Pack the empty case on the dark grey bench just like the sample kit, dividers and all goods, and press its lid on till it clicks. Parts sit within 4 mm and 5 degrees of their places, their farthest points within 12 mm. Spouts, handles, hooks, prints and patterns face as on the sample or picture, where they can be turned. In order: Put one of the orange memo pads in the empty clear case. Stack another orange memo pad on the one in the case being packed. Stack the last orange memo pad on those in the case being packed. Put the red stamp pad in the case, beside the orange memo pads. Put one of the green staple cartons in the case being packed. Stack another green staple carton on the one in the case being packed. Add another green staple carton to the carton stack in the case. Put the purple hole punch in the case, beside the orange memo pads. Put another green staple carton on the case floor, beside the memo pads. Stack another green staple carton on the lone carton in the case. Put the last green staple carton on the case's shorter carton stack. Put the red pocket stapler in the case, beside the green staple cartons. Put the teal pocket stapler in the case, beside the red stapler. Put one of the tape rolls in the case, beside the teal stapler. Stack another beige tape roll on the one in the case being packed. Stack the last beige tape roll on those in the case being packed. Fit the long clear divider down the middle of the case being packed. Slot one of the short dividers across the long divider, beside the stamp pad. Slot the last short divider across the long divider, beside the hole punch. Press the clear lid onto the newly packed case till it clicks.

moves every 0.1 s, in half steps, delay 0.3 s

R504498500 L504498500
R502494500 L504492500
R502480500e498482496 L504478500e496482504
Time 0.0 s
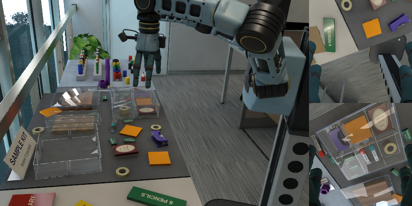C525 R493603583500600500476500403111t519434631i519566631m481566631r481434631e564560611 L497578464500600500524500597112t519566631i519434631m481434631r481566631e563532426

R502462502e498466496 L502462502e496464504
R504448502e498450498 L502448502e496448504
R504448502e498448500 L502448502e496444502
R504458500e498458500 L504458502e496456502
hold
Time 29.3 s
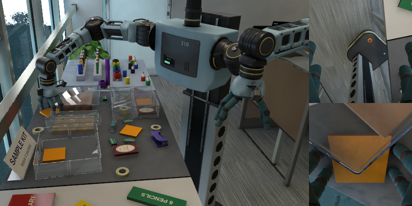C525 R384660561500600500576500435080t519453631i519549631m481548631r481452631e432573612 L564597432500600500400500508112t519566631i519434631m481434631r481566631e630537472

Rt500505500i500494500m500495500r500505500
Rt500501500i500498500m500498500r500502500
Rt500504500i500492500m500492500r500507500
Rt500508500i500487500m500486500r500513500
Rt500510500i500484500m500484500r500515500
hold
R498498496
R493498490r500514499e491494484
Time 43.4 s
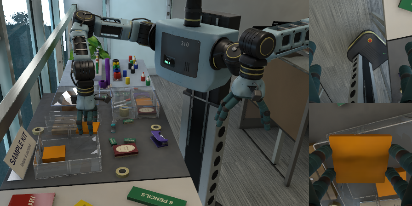C525 R437640491501600501505501400071t519457631i519544631m481544631r481456631e428561561 L564597432500600500400500508112t519566631i519434631m481434631r481566631e630537472

R426516448498482502500
R450526463498486504500
R469534478
R484532491
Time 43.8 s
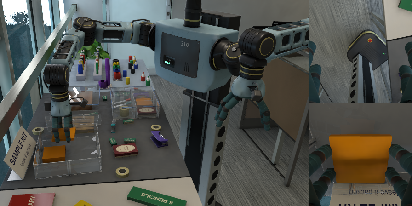C525 R419641479501600501519500402071t519457631i519544631m481544631r481456631e432567550 L564597432500600500400500508112t519566631i519434631m481434631r481566631e630538472

hold
hold
hold
hold
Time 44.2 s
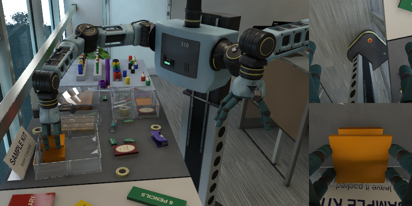C525 R414646475500600500524500403071t519457631i519544631m481544631r481456631e434571546 L564597432500600500400500508112t519566631i519434631m481434631r481566631e630538472

hold
R502510504
R502520504
R502532504
R502540504
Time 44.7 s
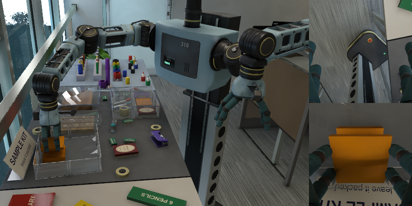C525 R414646475500600500524500403071t519457631i519544631m481544631r481456631e434571546 L564597432500600500400500508112t519566631i519434631m481434631r481566631e630538472

R500536502
R502528502
R502516502
hold
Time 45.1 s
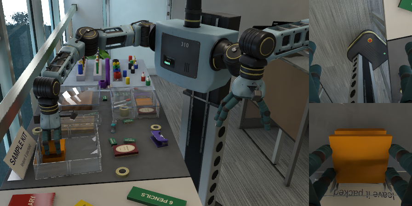C525 R414652475500600500524500403071t519457631i519544631m481544631r481456631e435574545 L564597432500600500400500508112t519566631i519434631m481434631r481566631e630538472

R500502504
hold
hold
Rt500505500i500493500m500493500r500507500
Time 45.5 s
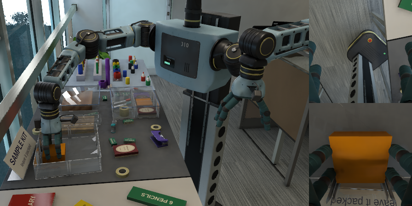C525 R414654475500600500524500403071t519457631i519544631m481544631r481456631e435575545 L564597432500600500400500508112t519566631i519434631m481434631r481566631e630538472

Rt500499500i500499500m500499500r500499500
Rt500498500i500502500m500502500r500498500
Rt500496500i500504500m500504500r500496500
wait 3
Rt500499500m500501500
R500492502
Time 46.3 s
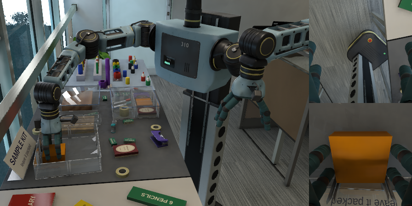C525 R414655475500600500524500403079t519452631i519548631m481548631r481452631e435576545 L564597432500600500400500508112t519566631i519434631m481434631r481566631e630538472

R500480502
R500468502
R500460504
R502464504
R502476504
hold
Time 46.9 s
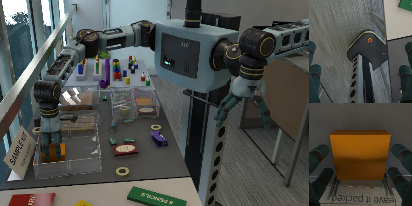C525 R414652475500600500524500403080t519452631i519548631m481548631r481452631e434574546 L564597432500600500400500508112t519566631i519434631m481434631r481566631e630538472

R500494502
hold
hold
hold
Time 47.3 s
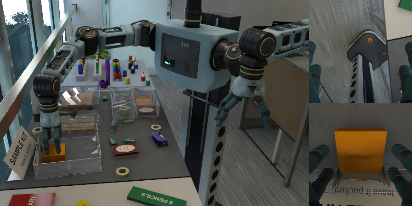C525 R414648475500600500524500403080t519452631i519548631m481548631r481452631e434572547 L564597432500600500400500508112t519566631i519434631m481434631r481566631e630538472

R502486502t500492500i500508500m500508500r500492500e500486498
R506472504500502498500
R518460505500512498500
R534458510500524500500
R556466511500538500500
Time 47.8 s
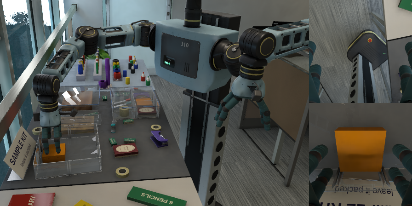C525 R414646475500600500524500403091t519446631i519553631m481553631r481447631e434571547 L564597432500600500400500508112t519566631i519434631m481434631r481566631e630538472

R575480516500550500500
R595490519500566498500
R611496519500578498500e498470510
R623498522500586498500
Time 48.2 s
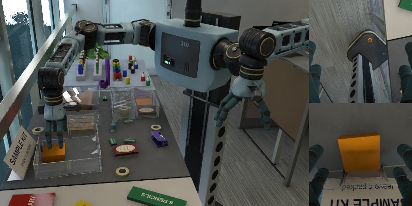C525 R421641476500600500507500400095t519444631i519556631m481556631r481444631e432566550 L564597432500600500400500508112t519566631i519434631m481434631r481566631e630537472

R629498522500588498500
R631500524500590498500
R631498524500590498500
R631500524500590498500e517474477
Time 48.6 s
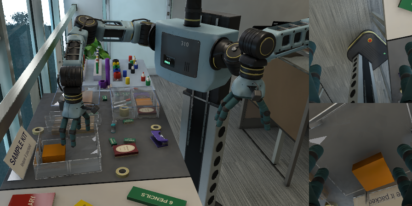C525 R439641479500600500464500407095t519444631i519556631m481556631r481444631e432561551 L564597432500600500400500508112t519566631i519434631m481434631r481566631e630537472

R629500522500588498500e524472469
R619500522500582498500
R605502519500574498500
R585516518500560498500
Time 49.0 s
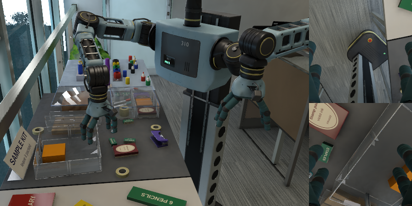C525 R460640482499600500425499434095t519444631i519556631m481556631r481444631e434557548 L564597432500600500400500508112t519566631i519434631m481434631r481566631e630537472

R565532513500546498500
R542542510500530498500
R524542507
R510530504
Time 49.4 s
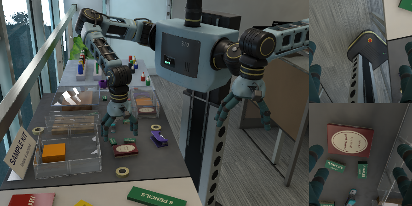C525 R475642484500600500406500465095t519444631i519556631m481556631r481444631e438555543 L564597432500600500400500508112t519566631i519434631m481434631r481566631e630538472

hold
hold
hold
hold
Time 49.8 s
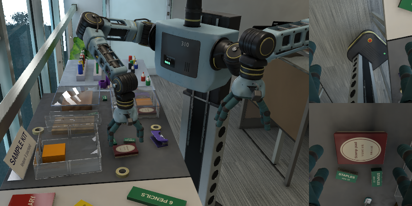C525 R478648485500600500404500472095t519444631i519556631m481556631r481444631e439558541 L564597432500600500400500508112t519566631i519434631m481434631r481566631e630538472

R500512502500502500500
R500526502
R502546502e507518486
R500558502
R500554502
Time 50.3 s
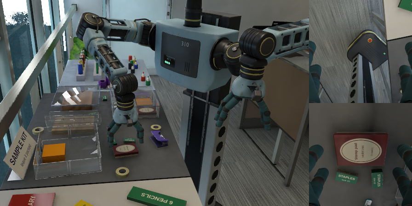C525 R478650485500600500404500472095t519444631i519556631m481556631r481444631e439559540 L564597432500600500400500508112t519566631i519434631m481434631r481566631e630538472

R500544502
R500524502
hold
R502504504
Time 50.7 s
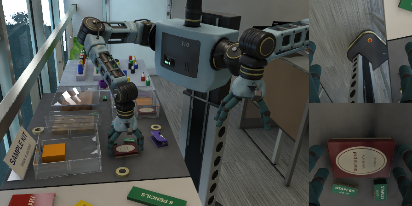C525 R478658484500600500404500473095t519444631i519556631m481556631r481444631e440563538 L564597432500600500400500508112t519566631i519434631m481434631r481566631e630538472

hold
hold
hold
Rt500505500i500495500m500496500r500504500
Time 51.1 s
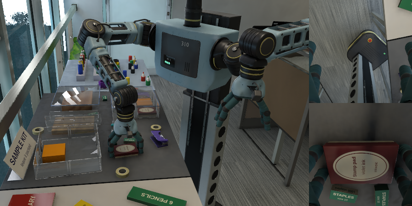C525 R478660485500600500404500473095t519444631i519556631m481556631r481444631e440564538 L564597432500600500400500508112t519566631i519434631m481434631r481566631e630538472

hold
Rt500505500m500496500r500504500
Rt500505500i500495500m500496500r500504500
Rt500505500i500495500m500496500r500504500
Rt500499500i500500499m500495500r500504500
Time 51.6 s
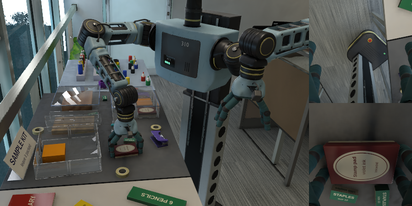C525 R478660485500600500404500473086t519449631i519551631m481552631r481448631e440564538 L564597432500600500400500508112t519566631i519434631m481434631r481566631e630538472

Rt500501500i500498500m500499500r500501500
Rt500506501i500491501m500492501r500507501
Rt500512500i500483501m500485501r500515501
Rt500514501i500480501m500481501r500519501
R500496502t500513500r500518500
R500488502
R500474502
R500450502
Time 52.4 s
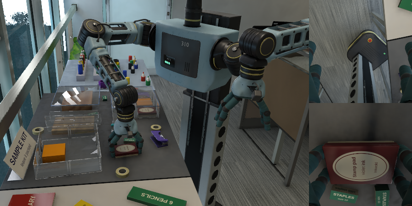C525 R478660485500600500404500473082t519451631i519550631m481550631r481451632e440564538 L564597432500600500400500508112t519566631i519434631m481434631r481566631e630538472

R498428502
R494414504500494500500
R490414506500486500500e491456526
R478430505500470500500e489464527
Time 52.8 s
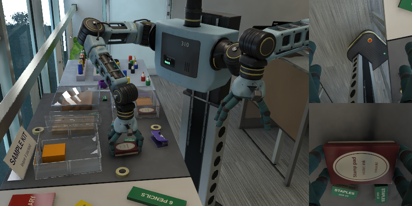C525 R478655484500600500404500473082t519452631i519550631m481550631r481452631e439561539 L564597432500600500400500508112t519566631i519434631m481434631r481566631e630538472

R468452506500454500500
R451474510500432500500
R439488513500414500500
R427496514500400502500
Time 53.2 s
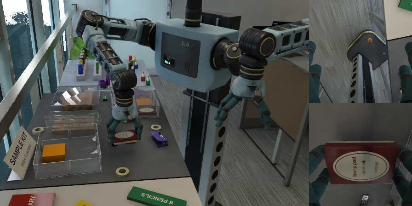C525 R476643485500600500407500464082t519452631i519550631m481550631r481452631e438555544 L564597432500600500400500508112t519566631i519434631m481434631r481566631e630537472

R421500514500392502500e476510541
R417500516500386502500e478510541
R417500516500384500500e480510539
R417498516500384500500
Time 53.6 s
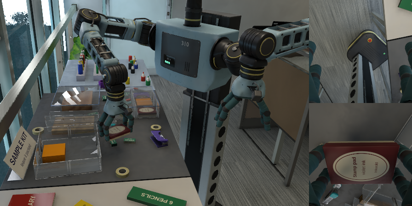C525 R466641486500600500433500426082t519452631i519550631m481550631r481452631e433556550 L564597432500600500400500508112t519566631i519434631m481434631r481566631e630537472

R417500516500384500500
R415500516500384502500
R415500516500382502500e486514531
R417498514500382502500e488510531
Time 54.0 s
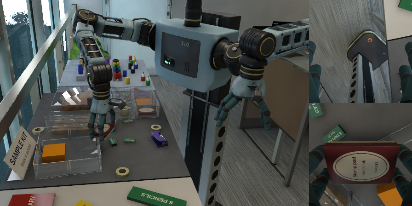C525 R453641488501600500488500401082t519452631i519550631m481550631r481452631e430558557 L564597432499600500400499508112t519566631i519434631m481434631r481566631e630537472

R417498516500382502500e491510526
R417498516500384502500e491514526
R417500516500382502500e493512522
R417500516500382500500
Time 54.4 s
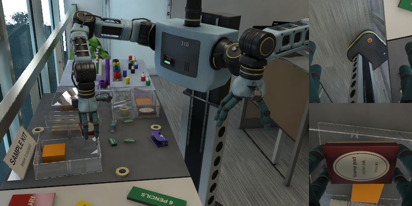C525 R440641490500600500550500413082t519452631i519550631m481550631r481452631e428561563 L564597432499600500400500508112t519566631i519434631m481434631r481566631e630537472

R417500514500384500500
R423498514500392500500
R431500513500404502500
R445510511500422502500e500508502
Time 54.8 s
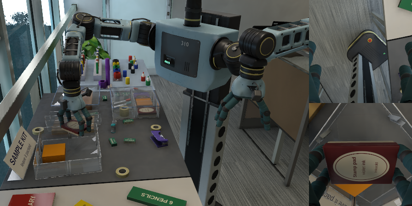C525 R427641493501600500592499460082t519452631i519550631m481550631r481452631e427563566 L564597432500600500400500508112t519566631i519434631m481434631r481566631e630537472

R457520510500438502500
R474530507500460502500
R484532503500476502500
R494526502
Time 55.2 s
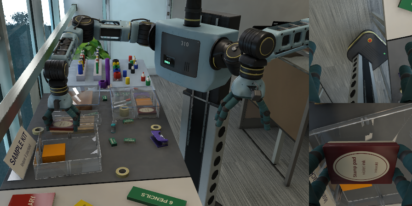C525 R416642494501600500600499510082t519452631i519550631m481550631r481452631e426565567 L564597432500600500400500508112t519566631i519434631m481434631r481566631e630538472

hold
hold
R502500502498500500500
hold
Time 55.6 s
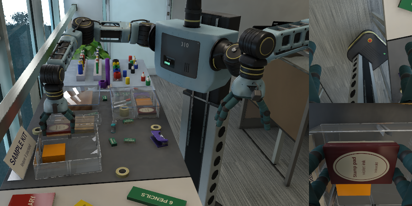C525 R413646495500600501597500524082t519452631i519550631m481550631r481452631e426567566 L564597432500600500400500508112t519566631i519434631m481434631r481566631e630538472

hold
R500512502
R500528502
R498550502
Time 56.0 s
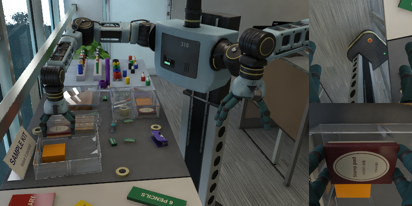C525 R413647495500600500597500524082t519452631i519550631m481550631r481452631e426567566 L564597432500600500400500508112t519566631i519434631m481434631r481566631e630538472

R498562502
R500556502
R502544504
hold
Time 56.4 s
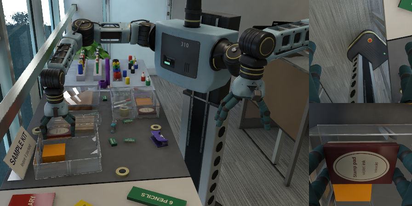C525 R413652495500600500597500524082t519452631i519550631m481550631r481452631e426571565 L564597432500600500400500508112t519566631i519434631m481434631r481566631e630538472

hold
R500502502
hold
hold
